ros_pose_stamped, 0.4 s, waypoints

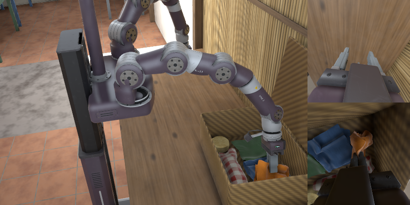R 550 -358 95, -2 -34 -94, -7 -94 34, 6. L 385 436 170, 0 -1 -100, 100 -1 0, 59. Base. Camera 29 -1181 1011, 9 83 -54, 99 -15 -8
right_pose: {position: {x: 0.5495, y: -0.3579, z: 0.0950}, orientation: {x: 0.984, y: -0.038, z: -0.006, w: 0.173}}
right_gripper: {position: 0.0064}
left_pose: {position: {x: 0.3851, y: 0.4365, z: 0.1699}, orientation: {x: 0.710, y: 0.704, z: -0.003, w: 0.000}}
left_gripper: {position: 0.0586}
base: {forward: 0.0000, left: 0.0000, turn_left: 0.000}

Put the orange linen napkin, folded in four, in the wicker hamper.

right_pose: {position: {x: 0.5509, y: -0.3342, z: 0.0777}, orientation: {x: 0.977, y: -0.038, z: -0.008, w: 0.210}}
right_gripper: {position: 0.0044}
left_pose: {position: {x: 0.3849, y: 0.4367, z: 0.1692}, orientation: {x: 0.710, y: 0.704, z: -0.006, w: -0.004}}
base: {forward: 0.0002, left: 0.0000, turn_left: 0.000}
